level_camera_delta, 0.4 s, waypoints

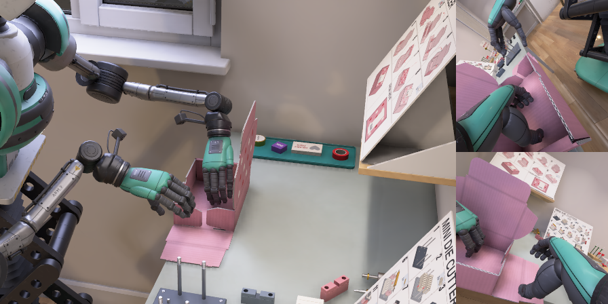R -102 813 1217, 47 88 10, 85 -41 -33, 66, tips 15 5 125, 21 86 126, 4 86 125, -12 87 122, -28 89 109. L -12 886 1402, 16 99 -4, 17 1 99, 61, tips 14 -12 124, 20 -88 125, 4 -87 125, -12 -87 122, -27 -88 110. Base. Camera 1704, 1 48 88, 100 -2 0

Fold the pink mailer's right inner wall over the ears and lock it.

R471554450466524472491t501509500i500495500m500497500r500498500l500497500 L499508503500500501504t501503500i501501501m500500500r500500500l499499499
